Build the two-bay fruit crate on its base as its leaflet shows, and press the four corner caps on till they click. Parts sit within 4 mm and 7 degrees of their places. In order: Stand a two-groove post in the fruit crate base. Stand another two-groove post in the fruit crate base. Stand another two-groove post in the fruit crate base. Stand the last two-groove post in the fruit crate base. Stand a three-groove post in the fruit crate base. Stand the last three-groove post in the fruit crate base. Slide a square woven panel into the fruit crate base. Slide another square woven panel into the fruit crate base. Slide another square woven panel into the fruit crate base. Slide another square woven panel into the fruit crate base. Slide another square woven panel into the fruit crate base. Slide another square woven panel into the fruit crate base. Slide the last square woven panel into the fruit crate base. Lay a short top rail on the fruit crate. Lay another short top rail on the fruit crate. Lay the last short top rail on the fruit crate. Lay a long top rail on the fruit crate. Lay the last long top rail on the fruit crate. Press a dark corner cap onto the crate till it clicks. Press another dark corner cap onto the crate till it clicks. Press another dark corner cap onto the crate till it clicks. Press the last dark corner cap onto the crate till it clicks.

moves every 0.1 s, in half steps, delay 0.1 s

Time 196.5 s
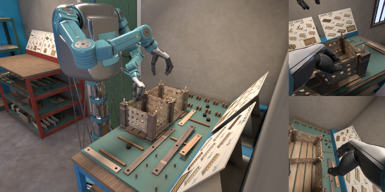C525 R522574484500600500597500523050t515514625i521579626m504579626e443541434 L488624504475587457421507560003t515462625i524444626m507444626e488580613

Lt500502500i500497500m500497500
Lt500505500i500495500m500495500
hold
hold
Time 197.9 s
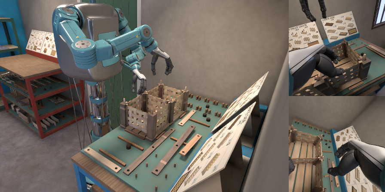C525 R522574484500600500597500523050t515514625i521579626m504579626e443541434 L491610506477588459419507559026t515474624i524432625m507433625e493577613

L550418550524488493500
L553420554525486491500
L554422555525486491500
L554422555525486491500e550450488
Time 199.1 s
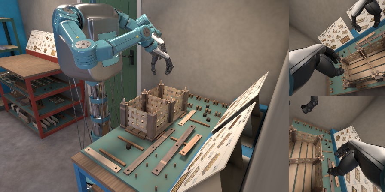C525 R522574484500600500597500523050t515514625i521579626m504579626e443541434 L522566537499600499408500538026t515474624i524432625m507433625e520545612

L508490507
hold
hold
hold
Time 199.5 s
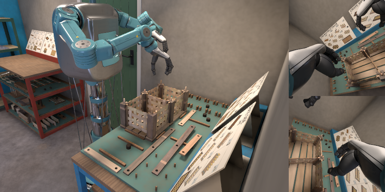C525 R522574484500600500597500523050t515514625i521579626m504579626e443541434 L524563539500600500407500537026t515474624i524432625m507433625e521540614

B500500499
B500500492
B500500480
L498500499 B500500465
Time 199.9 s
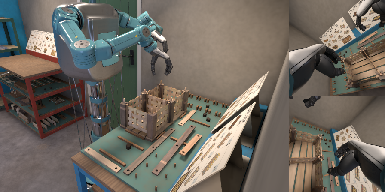C525 R521574483500600500598500521050t515514625i521579626m504579626e442541434 L524563538500600500408500539026t515474624i524432625m507433625e522540613

B500500452
B500500442
B500499434
B500499429
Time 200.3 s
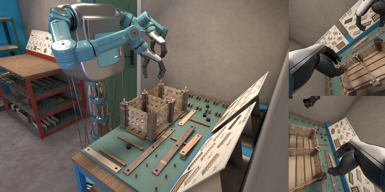C525 R509574468500600500600500506050t515514625i521579626m504579626e426541432 L520563522500600500415500552026t515474624i524432625m507433625e529540599

B500500427
B500500429
B501500433
B501500440
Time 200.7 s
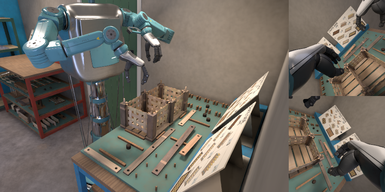C525 R489574451500600501599500484050t515514625i521579626m504579626e399541434 L511563501500600500428500570026t515474624i524432625m507433625e537540574

B500500450
B500500462
B500500476
hold
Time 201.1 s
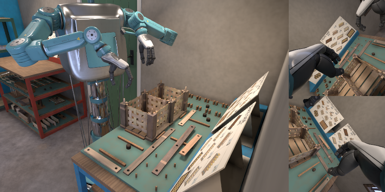C525 R475574443500600501596500472050t515514625i521579626m504579626e381541439 L503563490500600500438500578026t515474624i524432625m507433625e539540556

hold
hold
hold
hold
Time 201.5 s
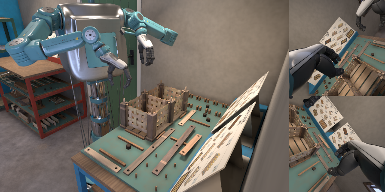C525 R473574442500600501595500470050t515514625i521579626m504579626e379541439 L502563489500600500439500579026t515474624i524432625m507433625e539540554

hold
R500508500e501516503 L500508500e495520497
R500522500e504538505 L500522500e490546497
R500538500e506558506 L500538500e488566493
R501548498e506566506 L501548498e488576493
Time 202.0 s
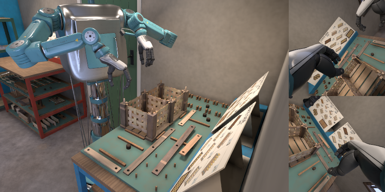C525 R473577442500600501595500470050t515514625i521579626m504579626e380544440 L502565489500600500439500579026t515474624i524432625m507433625e538544554

R500560500e503570506 L501558498e486582497
R500554500e503562504 L500554500e492568498
R500544500e504556502 L500546500e500552496
R500542500e504554500 L500542500e506542494
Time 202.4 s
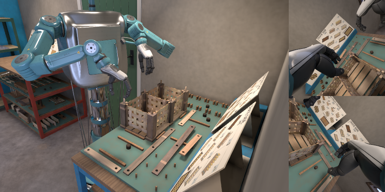C525 R473588442500600501595500470050t515514625i521579626m504579626e380558441 L503576489500600500439500579026t515474624i524432625m507433625e536560553

R500544500e504556500 L500542500e508540493
R502546501e504558500 L500546500e507538495
R502544501e506556501 L500544500e510536494
R500542500e504556500 L500542500e510534494
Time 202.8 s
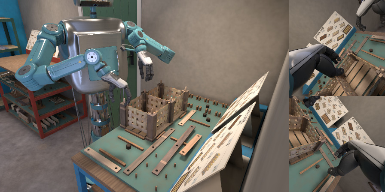C525 R473597442500600501595500470050t515514625i521579626m504579626e381570441 L502585489500600500439500579026t515474624i524432625m507433625e537568552

R500538500e505554498 L500538500e511534492
R500530500e508550498 L500530500e509530487
Re507536499 Le507518490
hold
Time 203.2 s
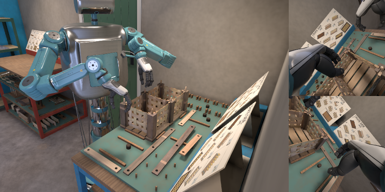C525 R474604442500600501595500470050t515514625i521579626m504579626e382581441 L502592489500600500439500579026t515474624i524432625m507433625e539575551

R499498502
L499502502
hold
hold
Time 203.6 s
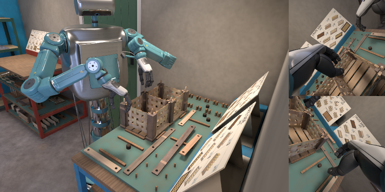C525 R473605442500600500595500470050t515514625i521579626m504579626e383583441 L502593489500600500439500579026t515474624i524432625m507433625e539576550

hold
Lt500506501i499493502m499505497
Lt500518502i497479503m498517483
Lt500529500i495472500m499524464
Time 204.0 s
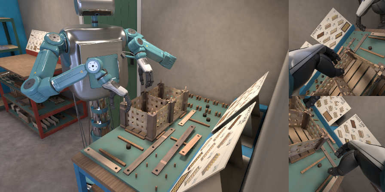C525 R473605442500600501595500470050t515514625i521579626m504579626e383583441 L502593489500600500439500579030t515477625i524428627m506437623e539576550

Lt500530498i495472497m501517460
Lt500522497i494482496m501503472
Lm501501487
Lm500500495
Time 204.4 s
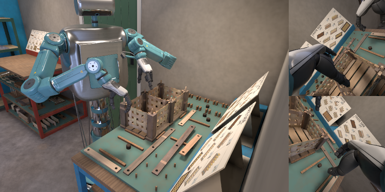C525 R473605442500600501595500470050t515514625i521579626m504579626e383583441 L502593489500600500439500579070t515510624i517395624m506456579e539576550

Lm500500496
L504496502t500497501i500503501
L512486507t500491502i500509502e515480510
L530476516t500486501i500511501e524472527
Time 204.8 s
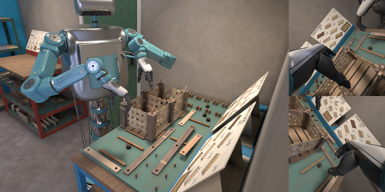C525 R473605442500600501595500470050t515514625i521579626m504579626e383583441 L503593489500600500439500579069t515511624i515396624m506456574e539576550

R500500500 L555480528499500502500t500487499i500512499e531478560
L576492539495498504500t500491496i500511493e533486598
L591504547494498506500t500492490i500512485
L596510550494498506500t500489484i500511484
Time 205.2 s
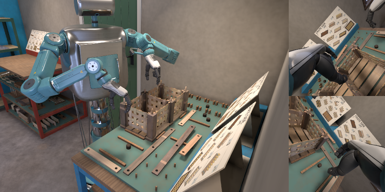C525 R473605442500600501595500470050t515514625i521579626m504579626e383583441 L515590495498600498438501579044t515494622i516414621m506456574e545571562

L599514552494496506500t501490486i501508489
L599516552493496508500t500495492i501503496
L600516550493498508500t500497497i500502500
L600516550492498507500t499500501i500502500
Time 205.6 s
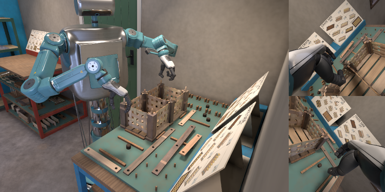C525 R473605442500600501595500470050t515514625i521579626m504579626e383583441 L536593505493600494437500578029t516484607i516424607m506456574e548566590

L598516549492496507500t500499499i500501500
L598516551493496508500t500499499
L600516550493496508500t501498499
L600518550492496507500
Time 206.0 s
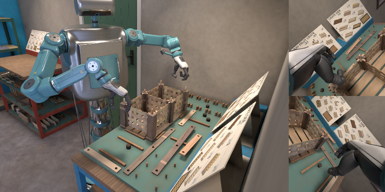C525 R473605442500600501595500470050t515514625i521579626m504579626e383583441 L556596515487599489435500576027t516482606i516425608m506456574e544555611

L598524549493496505500t500499500
L594532549494496506500
L585548544493498508500
L573568537492498507500
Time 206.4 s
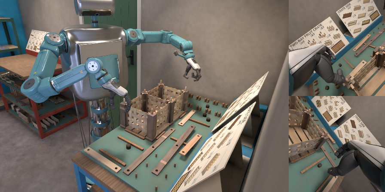C525 R473605442500600501595500470050t515514625i521579626m504579626e383583441 L574600524483597484434501575026t516481606i516425608m506456574e541547618

L555588528493496505500
L538600518494496506500
L519608511493496508500
L509610505494496506500
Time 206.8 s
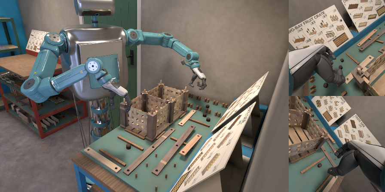C525 R473605442500600501595500470050t515514625i521579626m504579626e383583441 L586620530478595479432501573025t516481606i516425608m506456574e542553616

L503608504494496506500e502554476
L500598500495498504500
L500582500496498503500
L499570502
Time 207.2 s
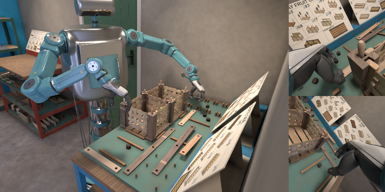C525 R473605442500600501595500470050t515514625i521579626m504579626e383583441 L587641530474593474431501572025t516481606i516425608m506456574e542565611

L502552501
L500536500
L500518500
L500506500
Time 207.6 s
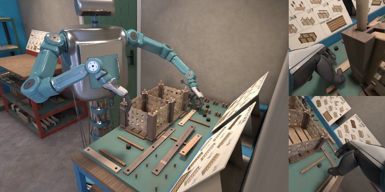C525 R473605442500600501595500470050t515514625i521579626m504579626e383583441 L587651530474593474430500572025t516481606i516425608m506456574e541573608

hold
hold
L500512500499502502500
L502524501499504502500
L502534501
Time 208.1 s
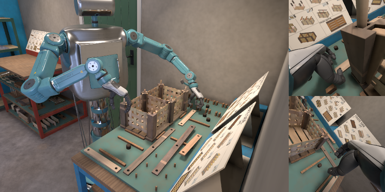C525 R473605442500600501595500470050t515514625i521579626m504579626e383583441 L587651530474593474430501572025t516481606i516425608m506456574e541574607

L502534501500502500500
L500530500t500498500i500502500
L499526502t500499500i500501500
L500518500t500498500i500502500
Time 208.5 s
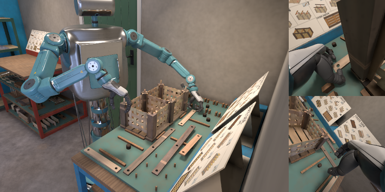C525 R473605442500600501595500470050t515514625i521579626m504579626e383583441 L587658531473593474432500573025t516481606i516425608m506456574e539580604

L500510500t501500500i500499500
Li500499500
L500502500t500501500i500499500
Lt500499500i500503500
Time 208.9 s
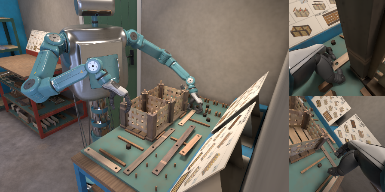C525 R473605442500600501595500470050t515514625i521579626m504579626e383583441 L587661531473593474432500573024t517480606i516426608m506456574e538582603

Lt500496500i500505500
Li501505500
Lt500495500i500505500
Li501505500
